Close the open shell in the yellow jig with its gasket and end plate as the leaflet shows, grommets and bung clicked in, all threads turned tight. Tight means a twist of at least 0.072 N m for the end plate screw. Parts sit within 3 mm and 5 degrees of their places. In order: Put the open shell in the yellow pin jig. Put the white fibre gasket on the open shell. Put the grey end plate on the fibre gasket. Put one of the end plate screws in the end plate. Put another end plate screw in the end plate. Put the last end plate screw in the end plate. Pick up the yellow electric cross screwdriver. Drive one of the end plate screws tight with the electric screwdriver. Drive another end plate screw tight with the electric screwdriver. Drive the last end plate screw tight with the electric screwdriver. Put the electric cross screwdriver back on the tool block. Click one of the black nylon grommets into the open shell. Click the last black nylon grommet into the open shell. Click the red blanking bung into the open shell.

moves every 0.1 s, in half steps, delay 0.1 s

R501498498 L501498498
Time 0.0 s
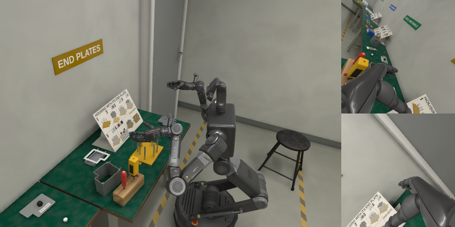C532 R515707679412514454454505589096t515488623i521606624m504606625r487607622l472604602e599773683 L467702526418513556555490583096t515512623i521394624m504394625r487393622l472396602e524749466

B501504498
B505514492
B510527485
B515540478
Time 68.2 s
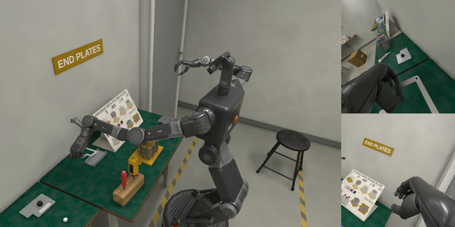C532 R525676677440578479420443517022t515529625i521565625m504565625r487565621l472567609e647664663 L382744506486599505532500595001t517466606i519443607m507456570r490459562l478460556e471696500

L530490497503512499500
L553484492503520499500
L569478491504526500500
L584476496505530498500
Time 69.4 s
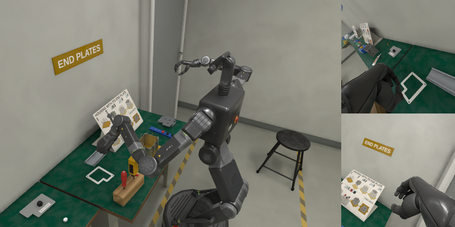C532 R525676677440577479420443517022t515529625i521565625m504565625r487565621l472567609e647664663 L421735511494599516574494566000t518461607i519447608m506456574r490460565l479461559e489711461

L500500500500500500500t500500499i500497500
L508496506t500507500i499491500
L521492517500498500500t500510500i498488500
L541486535500496500500
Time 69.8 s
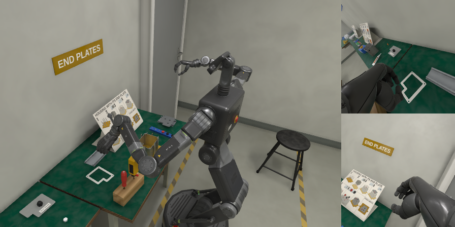C532 R525676677440578479420443517022t515529625i521565625m504565625r487565621l472567609e647664663 L422734512494599516574494567000t518464606i519442608m506456574r490460566l479461560e489711461

L558482555499494502500e491510533
L562478564t500502500e470470516
L558478559497496501500e448418497
L554482549498494499500e440390491
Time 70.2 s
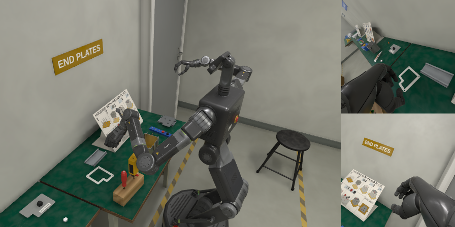C532 R525676677440578479420443518022t515529625i521565625m504565625r487565621l472567609e647664663 L435730524492599515572496569010t517471606i518435608m506456574r490460566l479461560e483706465

L557484548499492497500e443390508
L560484551501494498500e448398528
L562486559501494498500e452404552
L569494569499492497500e456418572
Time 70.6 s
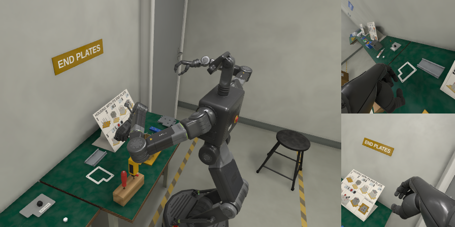C532 R525676677440578479420443517022t515529625i521565625m504565625r487565621l472567609e647665663 L446727535491599514569496572010t518471606i518435608m506456574r490460566l479461560e473685469

L556512563498492499500e465432581
L516546532498492499500e483470549
L474574498498490499500e497506514
L450584469498490499500
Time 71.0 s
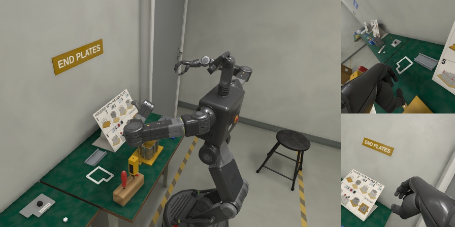C532 R525676678440577479420443518022t515529625i521565625m504565625r487565621l472567609e647665663 L452733544490599512565497576010t518471606i518435608m506456574r490460566l479461560e468677480

L440580455500492500500
L437574447500494500500
L437572447500494500500
L437570447499492502500
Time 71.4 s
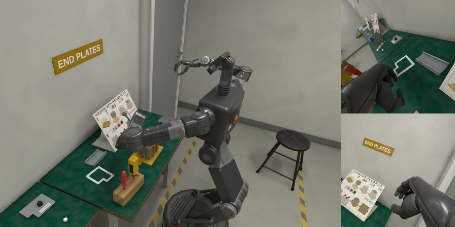C532 R525676677440578479420443517022t515529625i521565625m504565625r487565621l472567609e647665663 L440750535490599510560498580010t518471606i518435608m506456574r490460566l479461560e470682476

L435570446499492502500
L435570446499492502500
L437570447499494502500
L440564449499494502500
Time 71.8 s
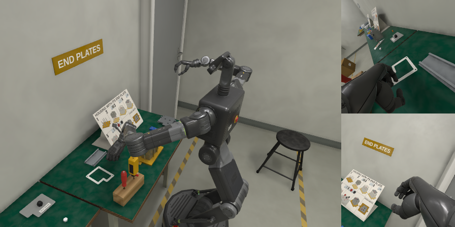C532 R525676677440578479420443518022t515529625i521565625m504565625r487565621l472567609e647665663 L426766523489599509556499583010t518471606i518435608m506456574r490460566l479461560e472688473

L449556455499494502500
L462540468499496502500
L477524480
L489508490
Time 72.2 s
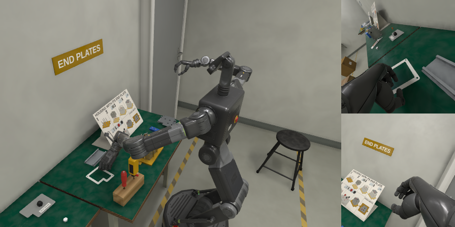C532 R525676677440578479420443517022t515529625i521565625m504565625r487565621l472567609e647665663 L417775516488599507553500585010t518471606i518435608m506456574r490460566l479461560e473692474

L497502496500498500500
hold
hold
L502508501
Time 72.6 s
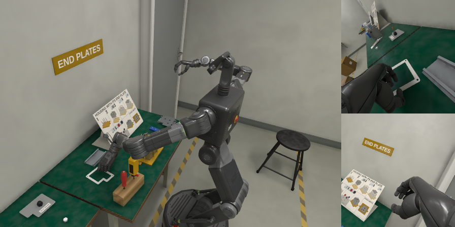C532 R525676677440578479420443517022t515529625i521565625m504565625r487565621l472567609e647665663 L417776516489599507552500585010t518471606i518435608m506456574r490460566l479461560e473692475

L502520501
L503526499
L503524499
L501518498501502503500
